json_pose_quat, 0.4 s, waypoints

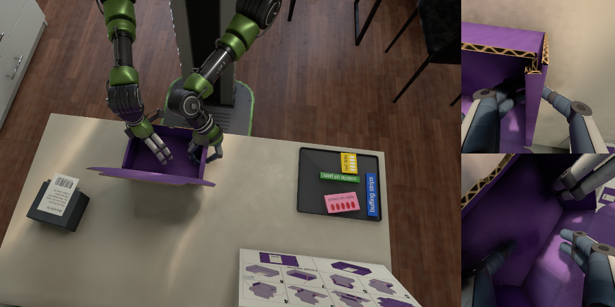R 494 -51 45, 43 50 -75, 49 57 66, 67, tips 0 -42 145, 12 43 146, -12 42 147. L 483 86 25, 31 -7 -95, 0 100 -7, 12, tips 0 8 142, 12 -22 145, -12 -21 145. Base. Camera 879 193 1034, -39 -3 -92, -12 99 2
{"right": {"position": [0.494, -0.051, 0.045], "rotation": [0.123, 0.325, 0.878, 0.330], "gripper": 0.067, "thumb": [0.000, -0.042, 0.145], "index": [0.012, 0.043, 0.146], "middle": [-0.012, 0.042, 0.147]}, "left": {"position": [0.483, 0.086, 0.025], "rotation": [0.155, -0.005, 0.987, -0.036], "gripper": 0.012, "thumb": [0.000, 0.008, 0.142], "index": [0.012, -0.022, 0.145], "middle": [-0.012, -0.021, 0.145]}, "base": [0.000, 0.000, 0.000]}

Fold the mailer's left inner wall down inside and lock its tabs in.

{"right": {"position": [0.492, -0.051, 0.030], "rotation": [0.124, 0.322, 0.876, 0.337], "gripper": 0.099, "thumb": [0.000, -0.073, 0.141], "index": [0.012, 0.042, 0.146], "middle": [-0.012, 0.043, 0.147]}, "left": {"position": [0.484, 0.084, 0.027], "rotation": [0.154, -0.008, 0.986, -0.061], "gripper": 0.000, "thumb": [0.000, -0.015, 0.131], "index": [0.012, -0.010, 0.141], "middle": [-0.012, -0.005, 0.140]}}
